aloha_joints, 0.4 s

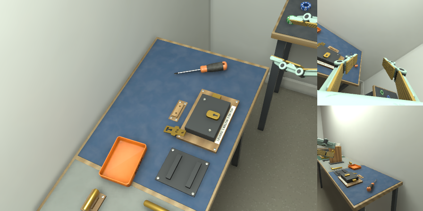R joints 32 31 141 -12 -65 146, 744 -370 302, 90 -34 -28, -13 -81 57, 104. Torso joints 146. Camera 683 346 990, 35 -46 -82, -88 -45 -13
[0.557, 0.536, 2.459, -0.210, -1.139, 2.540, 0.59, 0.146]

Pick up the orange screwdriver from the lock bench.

[0.426, 0.512, 2.300, 0.158, -0.753, 2.175, 0.30, 0.146]
